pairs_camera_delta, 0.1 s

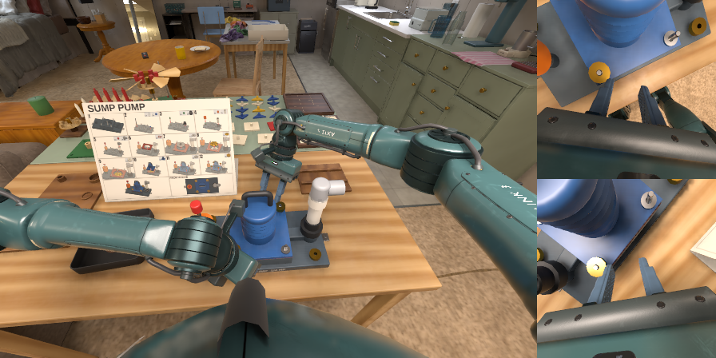R 4 45 618, -22 86 45, -82 -41 39, 39. L -54 185 471, 21 47 86, 83 38 -41, 39. Base. Camera 547, 0 -72 -70

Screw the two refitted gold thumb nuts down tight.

R: position x=+26 y=+2 z=+0 rotation rx=-0.1 ry=+0.4 rz=-0.8 grip=+1 | L: position x=-20 y=-1 z=+4 rotation rx=-0.2 ry=-1.0 rz=-0.1 grip=+1
